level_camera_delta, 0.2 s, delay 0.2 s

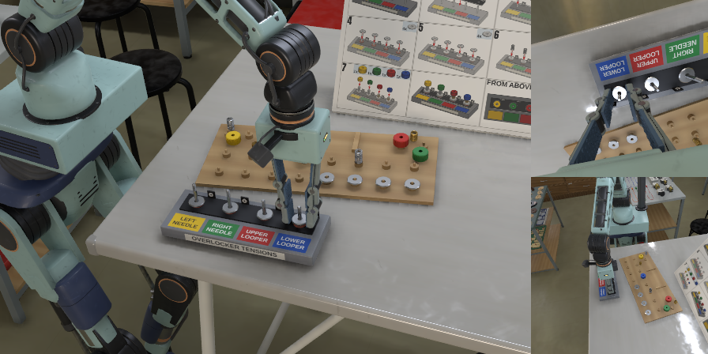R -13 816 912, 0 100 0, -94 0 35, 26. Base. Camera 870, -5 63 77, 100 8 0

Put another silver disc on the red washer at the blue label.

R500502500500500500494 B500500500
